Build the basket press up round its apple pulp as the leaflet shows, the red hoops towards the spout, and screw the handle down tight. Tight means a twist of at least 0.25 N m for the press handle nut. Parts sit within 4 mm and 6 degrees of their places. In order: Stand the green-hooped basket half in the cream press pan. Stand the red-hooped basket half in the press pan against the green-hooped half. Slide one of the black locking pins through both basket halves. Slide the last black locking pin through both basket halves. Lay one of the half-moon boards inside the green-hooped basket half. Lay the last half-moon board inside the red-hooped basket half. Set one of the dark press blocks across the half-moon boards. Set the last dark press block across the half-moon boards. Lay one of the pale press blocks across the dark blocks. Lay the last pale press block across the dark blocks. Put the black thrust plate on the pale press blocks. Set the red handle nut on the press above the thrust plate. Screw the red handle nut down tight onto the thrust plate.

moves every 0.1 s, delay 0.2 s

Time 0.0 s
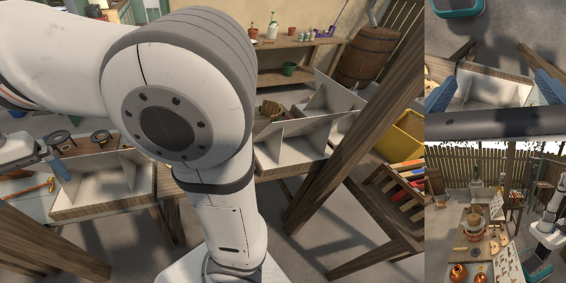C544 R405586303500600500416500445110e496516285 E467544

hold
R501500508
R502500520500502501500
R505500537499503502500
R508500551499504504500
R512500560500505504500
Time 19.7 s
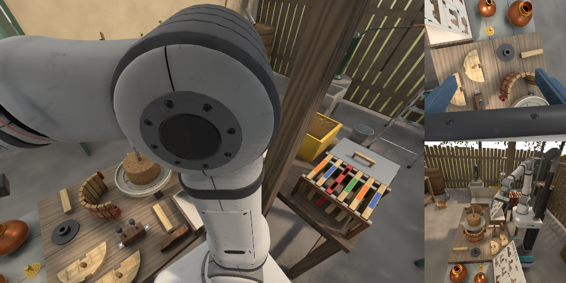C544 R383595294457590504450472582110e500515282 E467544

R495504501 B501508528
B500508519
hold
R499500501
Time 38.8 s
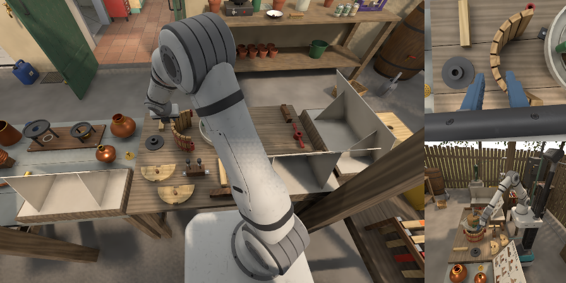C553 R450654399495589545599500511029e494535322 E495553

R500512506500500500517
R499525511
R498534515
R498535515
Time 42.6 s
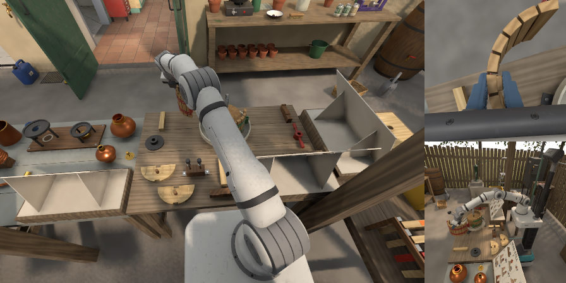C553 R457655461510590543597500477019e493580356 E495553

R548491499501530499500
R548493494500529499500
R548492490500529500500
R548492487500530500500
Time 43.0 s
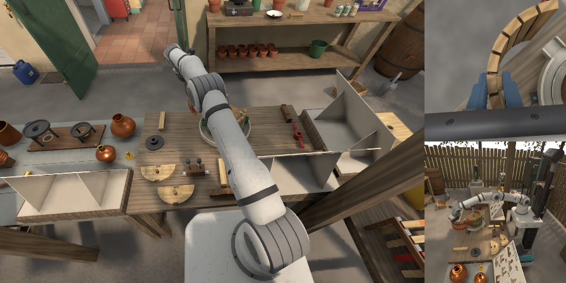C553 R474652464526589537582500442019e497582359 E495553

R548492485500530499500
R548493483500529499500
R548494481500529500500
R545495480499527500500
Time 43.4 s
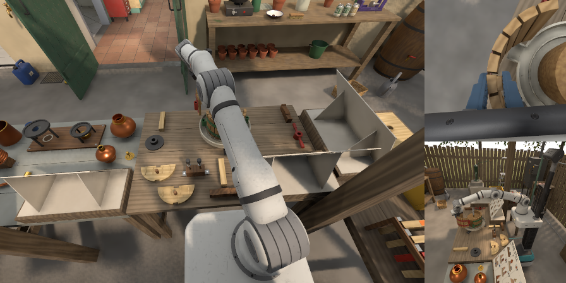C553 R497649459540589520545500411019e505578361 E495553

R534500479499521499500
R521506480499513499500
R509510480500506500500
R504513481
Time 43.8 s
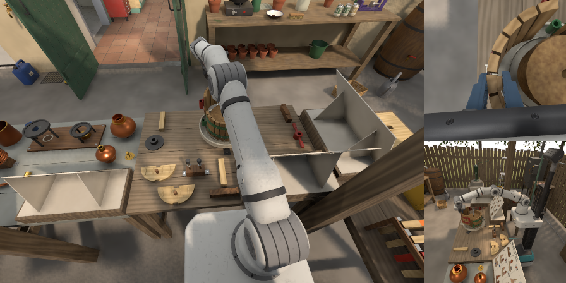C553 R513650451545589505512500401019e511573360 E495553

R502514482
R500512485
R500506490
hold
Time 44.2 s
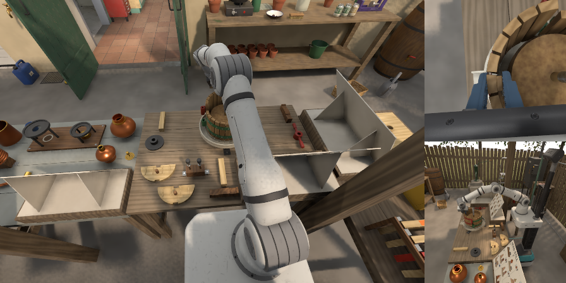C553 R516655444545589505509501400019e512567358 E495553

hold
hold
R500503499498500499500
R500508498
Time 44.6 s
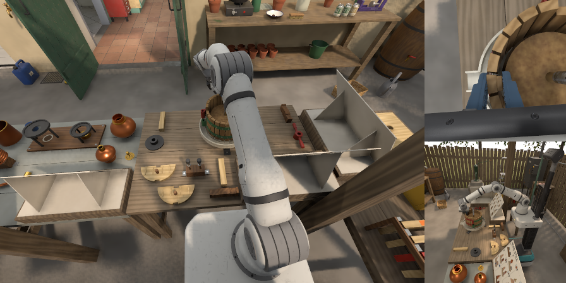C553 R516657442545589504509500400019e512566358 E495553

R500510498498500499500
R500507499
R500505499
R500505499
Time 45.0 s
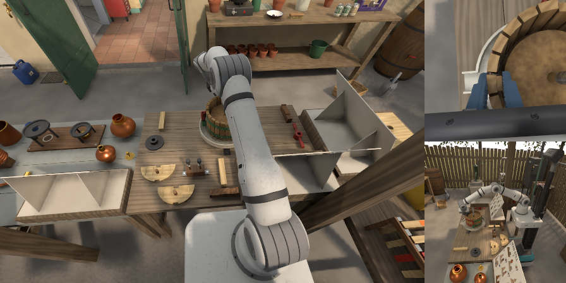C553 R516661442546589502509498400019e512569359 E495553

R500503499
hold
hold
R500502499500500500510
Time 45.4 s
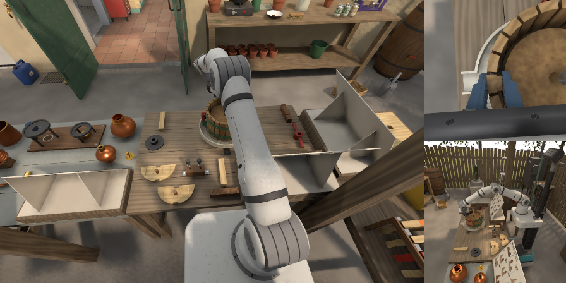C553 R516662442546589502509498400019e511570359 E495553

hold
hold
hold
R498494500
R493485499
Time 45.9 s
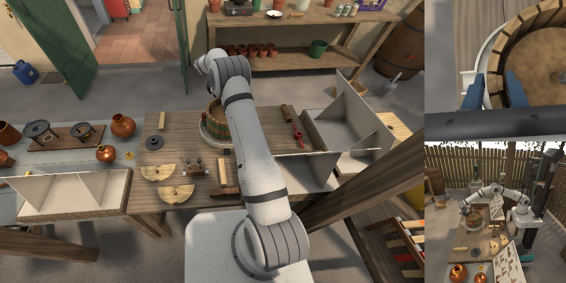C553 R516663442546589503509498400029e511570359 E495553

R488477499
R485473498
R483476492502500502500
R480484483505498505500
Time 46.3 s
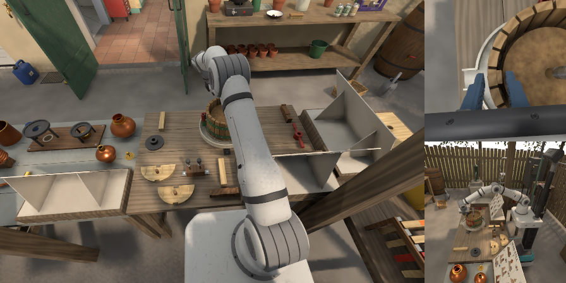C553 R512656442546589503509499400029e510567357 E495553

R477489472509497508500
R474493463511496510500
R472494456511496512500
R471495450511496513500
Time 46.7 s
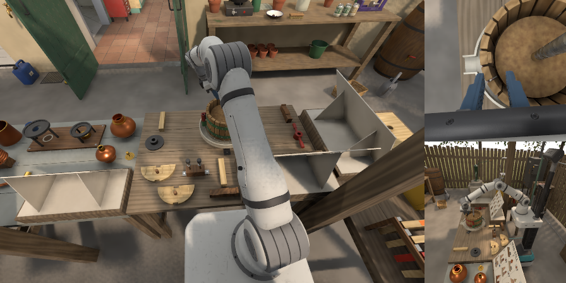C553 R505650435540591510511506401029e509555350 E495553

R472494446509496514500
R475494442507496514500
R480494440503496514500
R485495438498496515500
